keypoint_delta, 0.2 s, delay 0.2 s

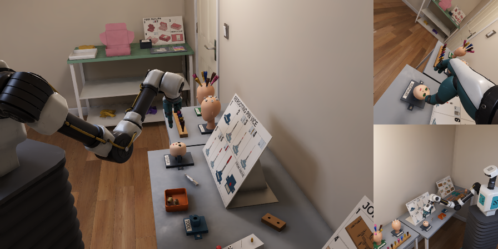R -92 576 1282, 1 100 6, -13 -6 99, 76, tips 15 1 124, 24 92 125, 6 93 126, -10 40 66, -22 39 60. Base. Camera 778, -2 42 91, 100 4 0

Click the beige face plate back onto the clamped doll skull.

R496489500500499495499499504t500500500i500500500m500500500r500500499l500500500 B500500500
